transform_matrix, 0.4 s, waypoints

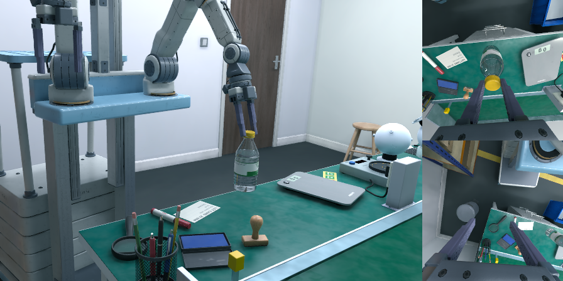R 527 -344 401, 0 0 -100, 0 100 0, 80. L 734 148 212, 33 -7 -94, 21 98 0, 35. Camera 1401 -794 486, -63 73 -26, 75 66 5
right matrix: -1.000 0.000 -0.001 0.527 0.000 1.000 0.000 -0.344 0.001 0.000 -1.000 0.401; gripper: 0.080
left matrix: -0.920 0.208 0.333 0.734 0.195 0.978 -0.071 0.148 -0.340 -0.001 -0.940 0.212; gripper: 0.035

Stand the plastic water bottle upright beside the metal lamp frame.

right matrix: -1.000 0.000 0.000 0.527 0.000 1.000 0.000 -0.344 0.000 0.000 -1.000 0.401
left matrix: -0.917 0.209 0.339 0.866 0.197 0.978 -0.071 0.081 -0.346 0.002 -0.938 0.216; gripper: 0.025
